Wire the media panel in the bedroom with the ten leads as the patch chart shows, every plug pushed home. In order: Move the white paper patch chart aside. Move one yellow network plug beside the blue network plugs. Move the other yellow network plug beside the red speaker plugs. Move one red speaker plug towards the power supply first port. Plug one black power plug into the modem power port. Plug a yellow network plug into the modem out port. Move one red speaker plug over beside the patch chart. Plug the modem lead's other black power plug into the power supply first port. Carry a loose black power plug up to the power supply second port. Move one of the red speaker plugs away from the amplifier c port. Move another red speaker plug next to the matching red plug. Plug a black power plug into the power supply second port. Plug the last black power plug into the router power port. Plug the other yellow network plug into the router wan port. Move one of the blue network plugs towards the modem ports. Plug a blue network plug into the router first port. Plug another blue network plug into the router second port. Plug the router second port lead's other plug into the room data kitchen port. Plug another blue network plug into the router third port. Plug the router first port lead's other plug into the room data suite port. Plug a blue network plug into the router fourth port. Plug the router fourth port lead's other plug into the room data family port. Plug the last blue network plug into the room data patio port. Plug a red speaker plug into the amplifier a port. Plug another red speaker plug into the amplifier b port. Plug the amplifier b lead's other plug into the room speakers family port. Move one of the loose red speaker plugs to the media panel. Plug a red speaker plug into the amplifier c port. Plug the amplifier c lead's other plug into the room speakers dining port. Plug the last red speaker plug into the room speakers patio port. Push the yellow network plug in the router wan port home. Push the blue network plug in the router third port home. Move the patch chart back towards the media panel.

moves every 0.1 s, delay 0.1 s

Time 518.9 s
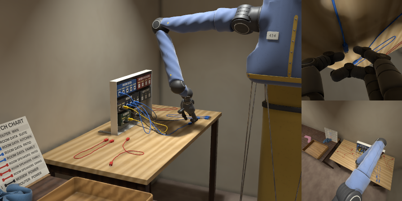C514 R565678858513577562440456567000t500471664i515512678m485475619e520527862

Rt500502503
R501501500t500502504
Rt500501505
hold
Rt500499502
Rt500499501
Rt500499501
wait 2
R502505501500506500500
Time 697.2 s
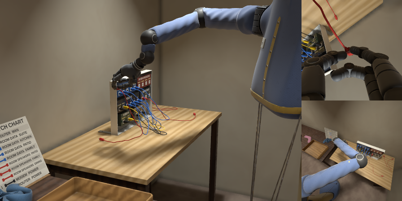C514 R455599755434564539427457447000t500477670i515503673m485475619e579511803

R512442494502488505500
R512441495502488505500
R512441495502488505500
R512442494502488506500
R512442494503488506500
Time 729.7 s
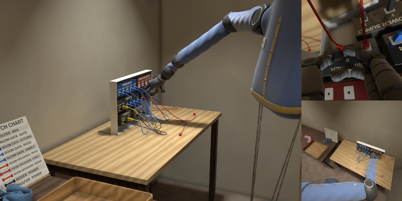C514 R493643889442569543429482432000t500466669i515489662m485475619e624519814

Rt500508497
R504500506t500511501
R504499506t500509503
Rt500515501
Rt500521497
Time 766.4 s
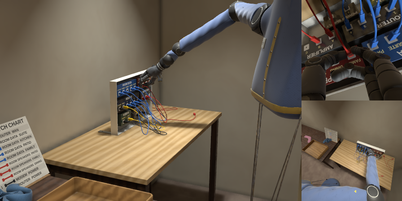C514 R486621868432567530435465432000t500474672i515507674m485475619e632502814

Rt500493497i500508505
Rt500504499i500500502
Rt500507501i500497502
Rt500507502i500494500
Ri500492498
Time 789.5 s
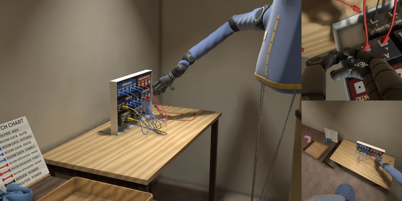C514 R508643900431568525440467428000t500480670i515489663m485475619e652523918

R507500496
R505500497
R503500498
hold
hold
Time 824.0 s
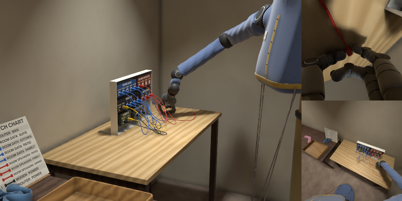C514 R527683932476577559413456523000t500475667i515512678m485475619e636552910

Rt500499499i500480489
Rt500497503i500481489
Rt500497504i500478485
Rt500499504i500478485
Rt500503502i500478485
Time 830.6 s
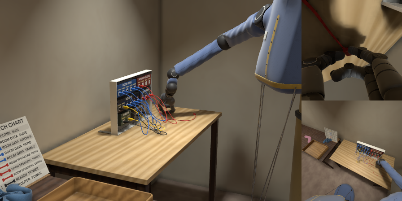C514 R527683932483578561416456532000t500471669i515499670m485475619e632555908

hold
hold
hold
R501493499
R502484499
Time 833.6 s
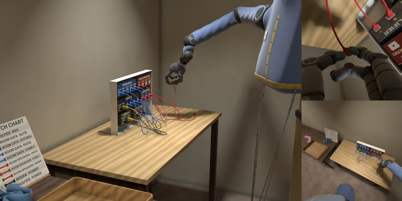C514 R535623910456576548410463477000t500473667i515500671m485475619e658509918

R486474462502483498500
R481479460501484499500
R478484460501485499500
R474489461502486499500
R471493462502487499500
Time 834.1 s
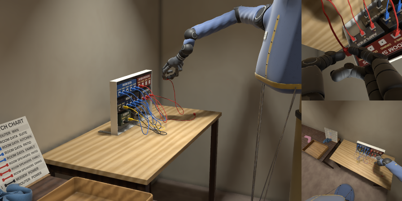C514 R524612888445576535421467448000t500473667i515500671m485475619e656511918

R469497464501488500500
R467501467501490500500
R464509477501492500500
R461516487501495500500e473530494
R467519498
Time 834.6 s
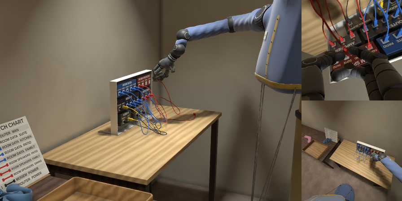C514 R507614875441576527430469436000t500473667i515500671m485475619e645525917

R475517502500499501500
R485513504
R492508503
R497504501
hold
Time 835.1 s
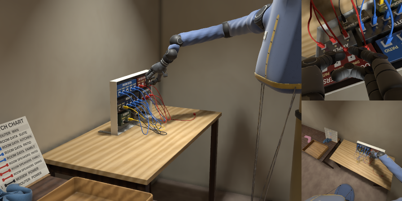C514 R496621876440576526431468435000t500473667i515500671m485475619e637534914

hold
hold
hold
R499499500503500499500
R497499502506500499500
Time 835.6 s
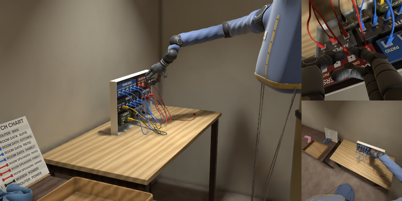C514 R496621876440576526431469435000t500473667i515500671m485475619e637534914

R496499501506501499500
R498499500504501499500
hold
R501499500
hold
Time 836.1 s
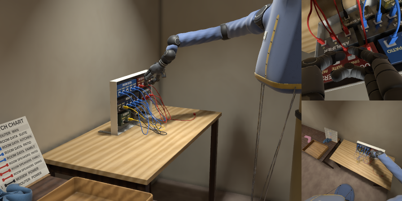C514 R494621877442575532430474433000t500473667i515500671m485475619e634537913

hold
R500500498501501498500
R499500498502502496500
R498500498502502496500
R498500499
hold
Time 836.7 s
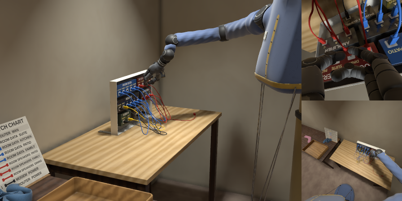C514 R493621877446577534428479434000t500473667i515500671m485475619e629541911

R500500500
R500500500
R499499500499501499500
hold
R499499499500500500500
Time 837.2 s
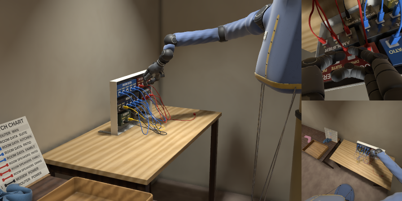C514 R493621878447577534427479435000t500473667i515500671m485475619e628541911

R500500499
hold
hold
R500499500
R499499500
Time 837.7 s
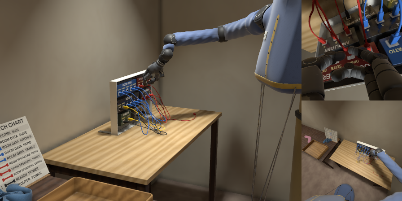C514 R493621878447577534427479435000t500473667i515500671m485475619e628541911

R499499500501500503500
R500500499503500506500
R501500499504499508500
R502500499504499509500
hold
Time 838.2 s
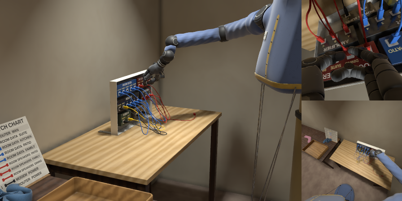C514 R492621878441572537430476433000t500472667i515500670m485475619e632540912

hold
R501499499501500501500
hold
hold
Rt500510502
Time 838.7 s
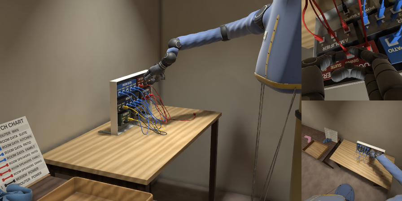C514 R492621878438569538430475433000t500472667i515500670m485475619e633539912

R501499499t500516500
hold
hold
Rt500513496i500480486
Ri500482488
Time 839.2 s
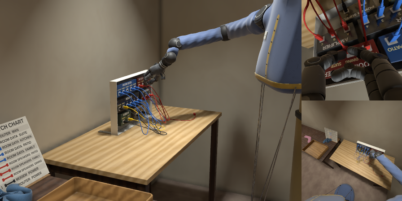C514 R492620878438569538430475433000t500475672i515497669m485475619e633539912

Ri499483489
hold
hold
hold
Rt500491500i500510508
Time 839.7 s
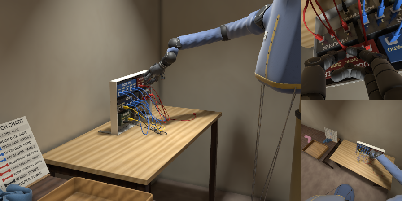C514 R492620878438569538430475433000t500475673i515496667m485475619e633539912

Rt500470502i500521510
Rt500474501i500525511
Rt500477498i500520508
Rt500493498i500506504
Rt500502499i500502504
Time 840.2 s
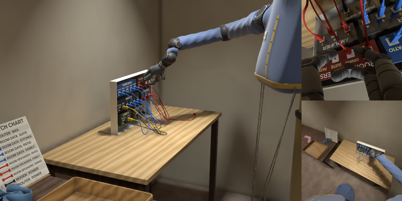C514 R492620878438569538430475433024t500448674i515515678m485475619e634539912

Rt500506500i500497502
Rt500506500i500494500
Rt500504500i500492497
Ri500493495
Ri500498496
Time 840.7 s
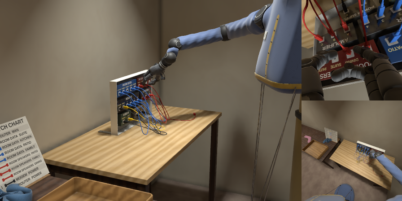C514 R492620878438569538431475433018t500452673i515511680m485475619e633539912

Ri500503499
Rt500501499i500505501
R501499499t500502499i500504502
hold
hold
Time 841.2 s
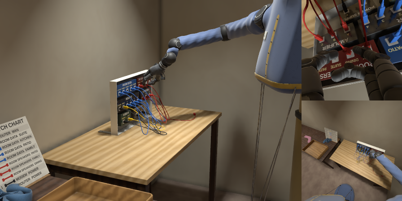C514 R492620878438569538431475433016t500455672i515513678m485475619e633539912

hold
Ri500501500
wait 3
Ri500501501
hold
Ri500502501
hold
R501500499498499501500
R501501501492497505500
R502501504486496509500i500501500
R503500504484497510500
R503500503484498510500i500499499
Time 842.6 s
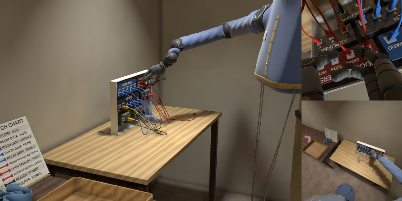C514 R492621879433568529434464434017t500455672i515514679m485475619e640534915

R502501502484499509500
R502501502485499508500i500499500
R502501501485499508500
R503502501484499508500
R503501503485499508500
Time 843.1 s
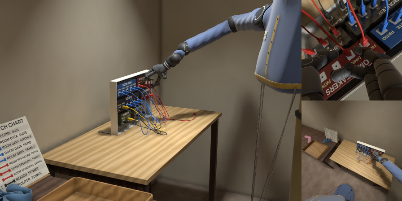C514 R492621879423563511442438447016t500455672i515513678m485475619e649524917

R503501503487499507500
R503500501492500505500
R502500499
hold
hold
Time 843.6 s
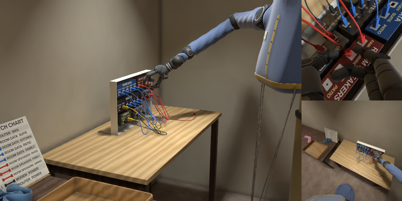C514 R493622880418557500448425459016t500455672i515513678m485475619e653520918

hold
Rt500502500i500489494
Rt500521498i500480490
Ri500481489
Ri500484489
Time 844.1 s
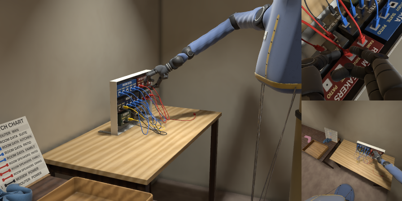C514 R493622880417556499449425459000t500465671i515501672m485475619e653520918

Rt500510496i500482487
Rt500512494i500478484
Rt500513494
hold
hold
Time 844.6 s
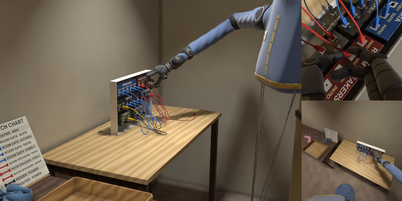C514 R493622880417556499449425459000t500471670i515499670m485475619e653520918

R501500498507500497500
R500500497513500494500
R500499496516500492500
R500499496516500492500
R500500496516500492500
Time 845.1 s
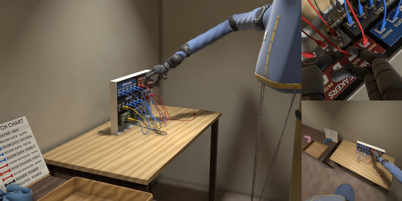C514 R492622880422562510443437447000t500471670i515498670m485475619e650523918

R500500496516500492500
R499500496517501491500
R500500496516501492500
R500499497510501495500
hold
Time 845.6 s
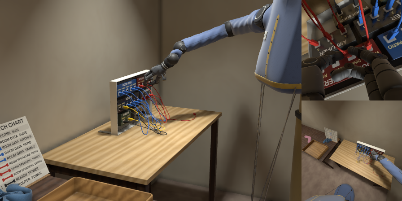C514 R492622879431567528436463433000t500470670i515498670m485475619e642533915

hold
hold
R500499498
R499500497
hold
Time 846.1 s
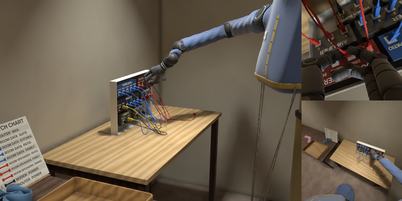C514 R492622879432567529435464433000t500470670i515498670m485475619e641534915

hold
R500499498
R500499498500499500500
hold
hold
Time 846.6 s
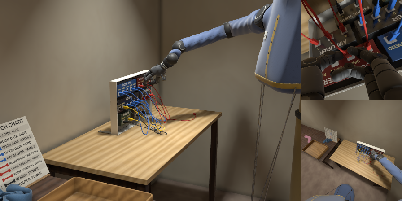C514 R492622879432567529436464433000t500470670i515498669m485475619e641534915

Rt500512500
Rt500519497
hold
hold
hold
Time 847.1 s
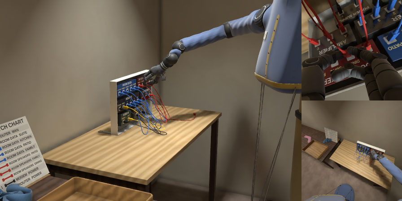C514 R492622879432567529436464433000t500470673i515497669m485475619e640534915

hold
Rt500519493i500481487
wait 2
R499500499
R498500500
R496499501
R495499501
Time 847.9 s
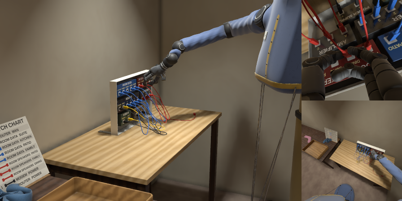C514 R491622879432567529436464433000t500471673i515498669m485475619e640535915

R494500502
R492500503
R492499503
R491499504
hold
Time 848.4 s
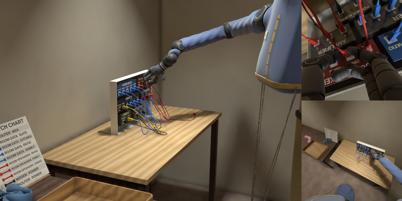C514 R490622879432568529435464433000t500470673i515496667m485475619e639536914

hold
hold
Rt500497499
Rt500499499
R494499504
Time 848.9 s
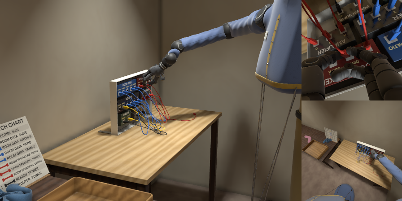C514 R489622879432568529435464433000t500466673i515493665m485475619e638537914

Rt500503499
Rt500502499
Rt500502499
Rt500501499
hold
hold
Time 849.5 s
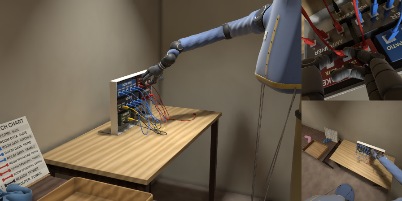C514 R488622878432568528435463433000t500461672i515488662m485475619e638537914

R499499506t500501499
R498499505t500500499
hold
Rt500500499
R499499506t500500499
Rt500499499
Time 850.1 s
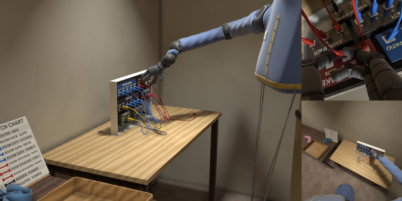C514 R487622878432568529435463433000t500459671i515486661m485475619e638537914

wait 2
R499498505
R498498504t500499499
hold
R499499505
Ri500494497
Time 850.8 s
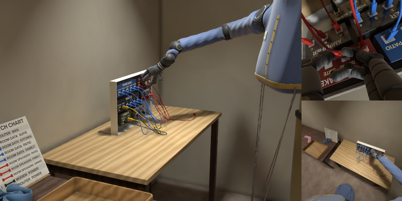C514 R487622878432568529435463433001t500456670i515485660m485475619e637538914

Rt500500499
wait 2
R501498505
hold
R502499504
R502499504
hold
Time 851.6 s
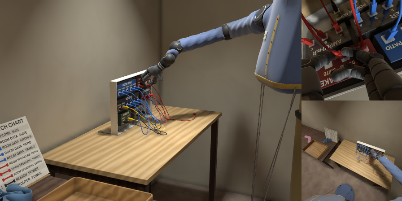C514 R487622878432568529435463433001t500456669i515485660m485475619e638538914

hold
Rt500493504i500513511
Rt500492504i500519513
R501499504t500494503i500523513
Rt500499501i500523510
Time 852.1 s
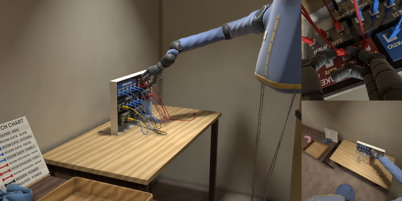C514 R487622879432567529435464433014t500449673i515497670m485475619e638537914

Rt500503499i500518509
Rt500502499i500511507
Rt500501500i500505506
Ri500501504
Ri500500504
